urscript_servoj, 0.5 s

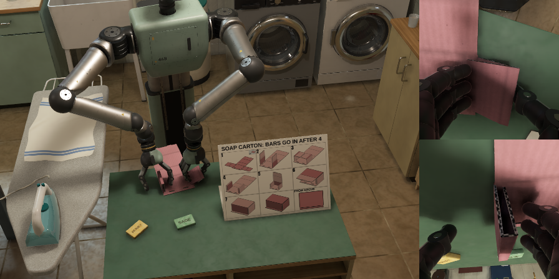R joints 82 47 -123 125 -40 -53 58, 456 -182 30, 51 6 -86, -5 100 4, 80, tips 0 -50 145, 23 48 146, 0 47 147, -23 47 147. L joints 90 4 -120 95 -58 -3 92, 440 -21 24, 0 -3 -100, -3 100 -3, 44, tips 0 32 145, 23 -30 147, 0 -30 147, -23 -29 146. Torso joints 796. Base. Camera 1971 -324 1561, -73 18 -66, 27 96 -4
servoj([1.4292, 0.8166, -2.1463, 2.1866, -0.6969, -0.9250, 1.0121]) # right
rq_move(94) # right
set_thumb([0.000, -0.050, 0.145]) # right
set_index([0.023, 0.048, 0.146]) # right
set_middle([0.000, 0.047, 0.147]) # right
set_ring([-0.023, 0.047, 0.147]) # right
servoj([1.5695, 0.0708, -2.0911, 1.6604, -1.0207, -0.0477, 1.6076]) # left
rq_move(166) # left
set_thumb([0.000, 0.032, 0.145]) # left
set_index([0.023, -0.030, 0.147]) # left
set_middle([0.000, -0.030, 0.147]) # left
set_ring([-0.023, -0.029, 0.146]) # left
set_torso([0.796])
set_base([0.000, 0.000, 0.0000])

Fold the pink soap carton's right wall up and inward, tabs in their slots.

servoj([1.4133, 0.7832, -2.1510, 2.1618, -0.7321, -0.9506, 1.0367]) # right
rq_move(93) # right
set_thumb([0.000, -0.051, 0.145]) # right
set_index([0.023, 0.047, 0.148]) # right
set_middle([0.000, 0.048, 0.147]) # right
set_ring([-0.023, 0.048, 0.147]) # right
servoj([1.5602, 0.0164, -2.0894, 1.5995, -1.0504, -0.0183, 1.6114]) # left
rq_move(255) # left
set_thumb([0.000, -0.004, 0.130]) # left
set_index([0.023, -0.010, 0.142]) # left
set_middle([0.000, -0.010, 0.141]) # left
set_ring([-0.023, -0.010, 0.142]) # left
set_torso([0.795])
